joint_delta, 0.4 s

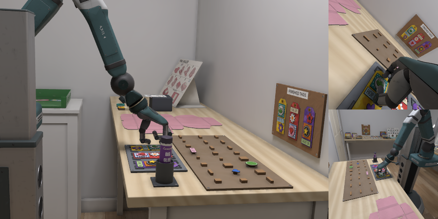R joints 89 28 130 -15 -1, 80 -476 11, -1 0 -100, 2 -100 0, 15, tips 17 26 107, 17 68 108, 7 43 74. Torso joints 595. Base. Camera -1111 -305 343, 97 -16 -17, -16 -99 4

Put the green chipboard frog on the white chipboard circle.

R478474518554504510t499493501i499507500m500500500 B500500500
